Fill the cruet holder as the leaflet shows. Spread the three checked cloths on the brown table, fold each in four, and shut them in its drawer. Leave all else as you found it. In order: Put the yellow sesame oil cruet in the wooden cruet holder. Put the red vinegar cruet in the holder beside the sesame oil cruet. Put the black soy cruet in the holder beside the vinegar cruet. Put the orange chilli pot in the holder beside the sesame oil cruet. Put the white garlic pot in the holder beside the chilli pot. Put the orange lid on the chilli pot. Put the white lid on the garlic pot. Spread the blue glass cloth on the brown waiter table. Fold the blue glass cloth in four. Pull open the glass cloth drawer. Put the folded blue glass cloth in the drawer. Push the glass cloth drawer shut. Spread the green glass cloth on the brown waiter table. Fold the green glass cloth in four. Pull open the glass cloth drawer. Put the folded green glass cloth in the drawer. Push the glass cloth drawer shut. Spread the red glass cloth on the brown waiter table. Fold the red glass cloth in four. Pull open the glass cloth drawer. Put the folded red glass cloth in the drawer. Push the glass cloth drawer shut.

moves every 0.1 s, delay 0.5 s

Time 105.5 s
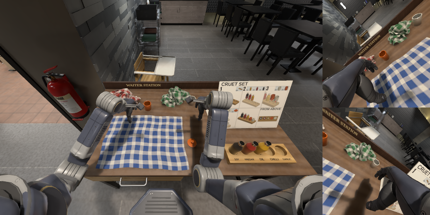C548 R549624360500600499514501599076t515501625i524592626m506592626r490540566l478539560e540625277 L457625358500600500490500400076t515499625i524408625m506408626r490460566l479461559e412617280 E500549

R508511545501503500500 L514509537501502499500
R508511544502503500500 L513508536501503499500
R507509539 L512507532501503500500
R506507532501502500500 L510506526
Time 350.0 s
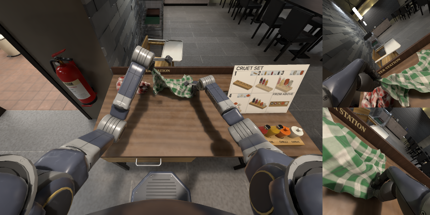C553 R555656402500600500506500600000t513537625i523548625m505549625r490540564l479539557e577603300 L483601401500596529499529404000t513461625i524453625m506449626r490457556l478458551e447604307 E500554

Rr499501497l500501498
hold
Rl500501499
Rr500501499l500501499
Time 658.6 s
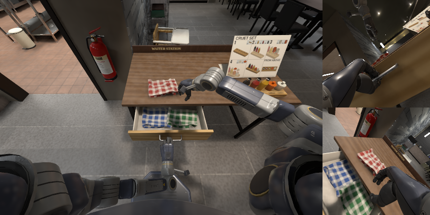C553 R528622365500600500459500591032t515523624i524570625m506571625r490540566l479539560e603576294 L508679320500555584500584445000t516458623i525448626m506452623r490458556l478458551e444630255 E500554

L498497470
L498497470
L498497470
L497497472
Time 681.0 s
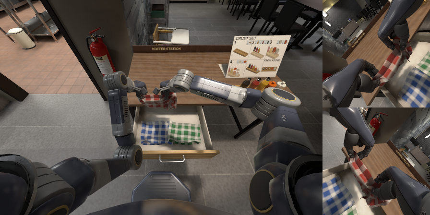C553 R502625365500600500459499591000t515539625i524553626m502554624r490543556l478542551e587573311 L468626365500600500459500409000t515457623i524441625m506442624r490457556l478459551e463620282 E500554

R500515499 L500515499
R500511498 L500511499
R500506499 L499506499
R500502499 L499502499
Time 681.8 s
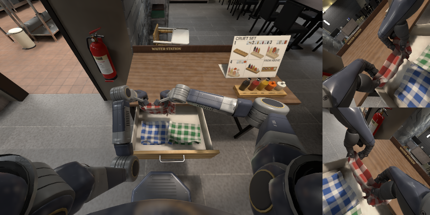C553 R502642364499600500459499591000t515539625i524553626m502554624r490543556l478542551e585582309 L468642364500600500459500409000t514457623i524441625m506442624r490457556l478459551e460624273 E500554

hold
hold
hold
hold
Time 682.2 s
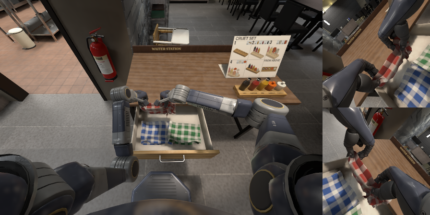C553 R502642364499600500459499591000t515539625i524553626m502554624r490543556l478542551e585582308 L468642364500600500459500409000t514457623i524441625m506442624r490457556l478459551e460625273 E500554

hold
hold
hold
hold
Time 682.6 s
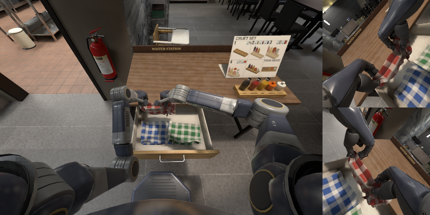C553 R502642364499600500459499591000t515539625i524553626m502554624r490543556l478542551e585582308 L468642364500600500459500409000t514457623i524441625m506442624r490457556l478459551e460625273 E500554

hold
hold
hold
hold
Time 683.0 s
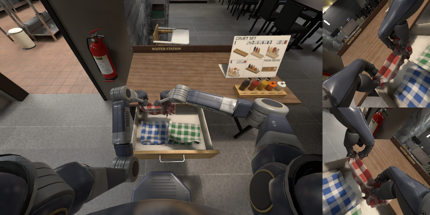C553 R502642364499600500459499591000t515539625i524553626m502554624r490543556l478542551e585582308 L468642364500600500459500409000t514457623i524441625m506442624r490457556l478459551e460625273 E500554

hold
hold
hold
hold
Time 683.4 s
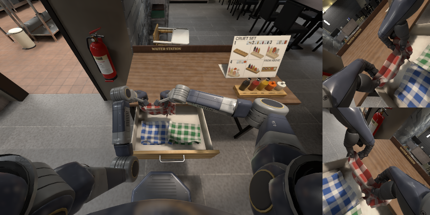C553 R502642364499600500459499591000t515539625i524553626m502554624r490543556l478542551e585582308 L468642364500600500459500409000t514457623i524441625m506442624r490457556l478459551e460625273 E500554

hold
hold
hold
hold
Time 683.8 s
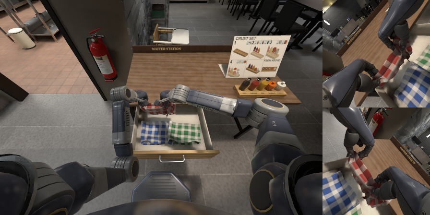C553 R502642364499600500459499591000t515539625i524553626m502554624r490543556l478542551e585582308 L468642364500600500459500409000t514457623i524441625m506442624r490457556l478459551e460625273 E500554

R501501500 L501501499
R503504501 L502503500
R504506501500501499500 L504506501
R505508502 L505509502
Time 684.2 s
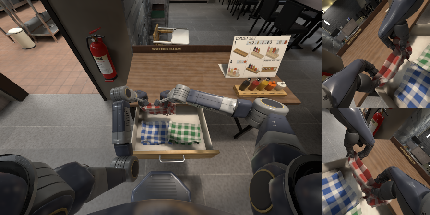C553 R502642364499600500459499591000t515539625i524553626m502554624r490543556l478542551e585582308 L468642364500600500459500409000t514457623i524441625m506442624r490457556l478459551e460625273 E500554

R506510503 L506510503
R507511504 L507511504500501500500
R507511504 L507511504
R506512503499500500500 L506511503
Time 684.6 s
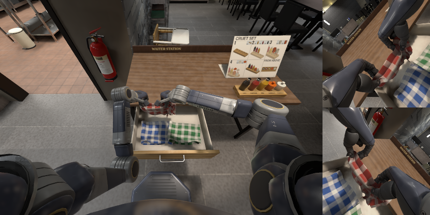C553 R503643365500600500459499591000t515539625i524553626m502554624r490543556l478542551e586583308 L469643365500600500459500409000t515457623i524441625m506442624r490457556l478459551e460625273 E500554

R505512501 L504512500
R503512499e499503499 L502513498
R501513497e499503499 L501512497
R499512495 L499512495
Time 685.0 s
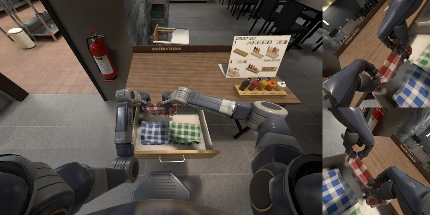C553 R505648367500600500460500592000t515539625i524553626m502554624r490543556l478542551e586585307 L472648367500600500458500409000t515457623i524441625m506442624r490457556l478459551e460625272 E500554

R497510492 L497511492
R496508490 L496508491
R496507488 L495506489
R495505487 L495505487
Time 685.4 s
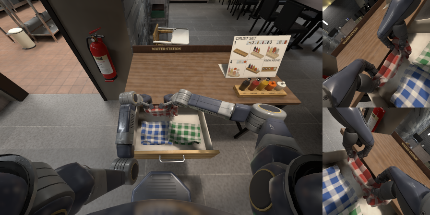C553 R507654367500600499460501592000t515539625i524553626m502554624r490543556l478542551e586586306 L474654367500600500458500409000t515457623i524441625m506442624r490457556l478459551e460625271 E500554

R495505487 L494505486
R495505486 L494505486
R494505486 L494505487
R494504487 L494505487
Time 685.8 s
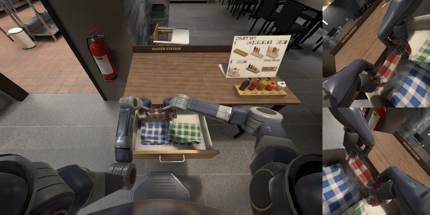C553 R506658364500600499460501592000t515539625i524553626m502554624r490543556l478542551e585589305 L472658364500600500458500409000t514457623i524441625m506442624r490457556l478459551e458627267 E500554

R495503488 L495504488
R496503490e499503499 L496503490
R497502493e499501500 L497502493
R498501495e499500500 L498501495
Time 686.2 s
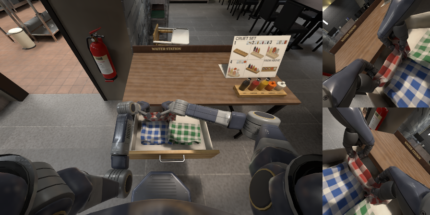C553 R504661358500600499460501592000t515539625i524553626m502554624r490543556l478542551e585593303 L470661358500600500458500409000t515457623i524441625m506442624r490457556l478459551e454629262 E500554

hold
hold
R500500499
hold
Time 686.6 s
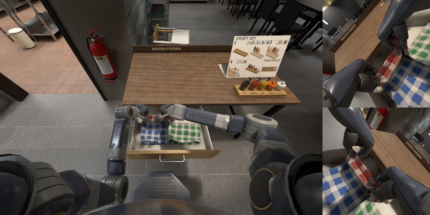C553 R502663354500600499460501592000t515539625i524553626m502554624r490543556l478542551e585595301 L468663354500600500458500409000t514457623i524441625m506442624r490457556l478459551e451630257 E500554

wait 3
R500500500
hold
hold
L499500499
hold
hold
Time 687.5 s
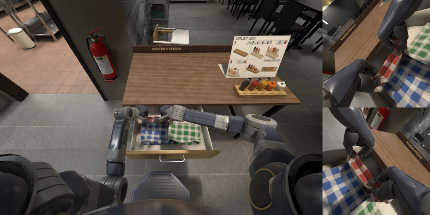C553 R501663353500600499460501592000t515539625i524553626m502554624r490543556l478542551e584596301 L468663353500600500458500409000t514457623i524441625m506442624r490457556l478459551e450630256 E500554

R500501498 L499501498
R499503497501500500500 L499503498
R499504496 L498505497
R498505496 L497506496500499501500
R496505495 L496506495
R495505494 L495505494
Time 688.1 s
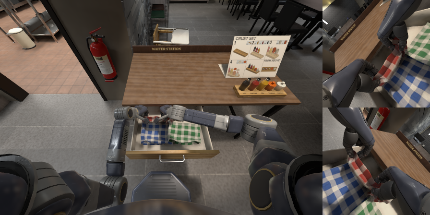C553 R501663353500600499460501592000t515539625i524553626m502554624r490543556l478542551e584596301 L468663353500600500458500409000t515457623i524441625m506442624r490457556l478459551e450630256 E500554

R493504493 L493504493
R492503493 L491503493
R492502493 L491502493
R493502493 L492502493
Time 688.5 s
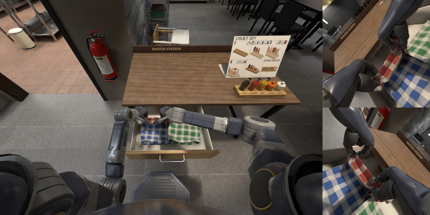C553 R501666352500600500460500592000t515539625i524553626m502554624r490543556l478542551e584597300 L467666352499600500459500409000t514457623i524441625m506442624r490457556l478459551e449630254 E500554

R494502494 L493502494
R495501495 L494501495
R497500496 L496501496
R498500497
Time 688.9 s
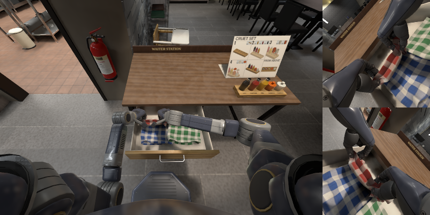C553 R497668349500600500460500592000t515539625i524553626m502554624r490543556l478542551e582600300 L464668350499600500459500409000t514457623i524441625m506442624r490457556l478459551e447630251 E500554

L499500499
hold
hold
hold
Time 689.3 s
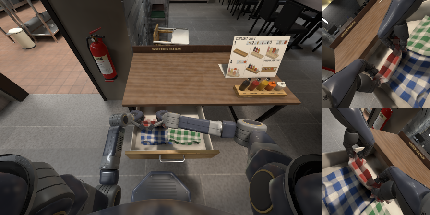C553 R495668347500600500460500592000t515539625i524553626m502554624r490543556l478542551e580601299 L461669347499600500459500409000t515457623i524441625m506442624r490457556l478459551e445630249 E500554

R500500497 L500500497
R500501495 L500500494
R500502491 L500501491
R500502489e503501497 L500502489
R501502487e503502497 L500503487
R501503486e503504495 L500503485500501499500
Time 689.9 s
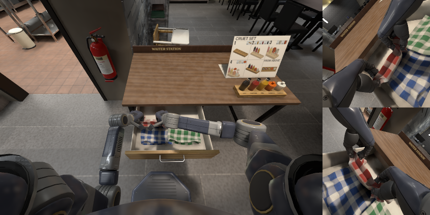C553 R494669347500600500460500592000t515539625i524553626m502554624r490543556l478542551e579602299 L461669347499600500459500409000t514457623i524441625m506442624r490457556l478459551e445630248 E500554

R500504485 L501504485
R500504485 L501504485
R501504485 L500504485
R501504486 L500504485
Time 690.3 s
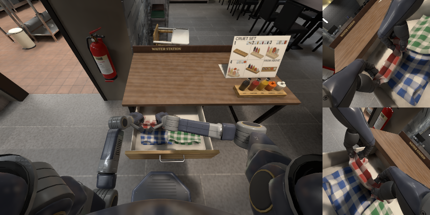C553 R494670344500600500460500592000t515539625i524553626m502554624r490543556l478542551e580603298 L461670344499600500459500409000t514457623i524441625m506442624r490457556l478459551e443630245 E500554

R501505486 L501504486
R501505486 L501505486
R501505486 L501505486
R501505486 L501505486
